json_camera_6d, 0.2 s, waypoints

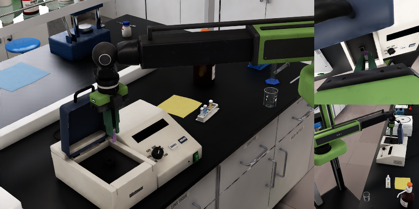R -138 80 1443, 4 86 50, 74 -36 57, 12. Camera 1813, -3 -86 -50
{"arm": {"position": [-0.138, 0.080, 1.443], "rotation": [-0.675, -0.347, 0.651, 0.737, -0.362, 0.570], "gripper": 0.012}}

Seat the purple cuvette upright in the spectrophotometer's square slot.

{"arm": {"position": [-0.158, 0.088, 1.431], "rotation": [-0.713, -0.328, 0.620, 0.701, -0.372, 0.608], "gripper": 0.009}}
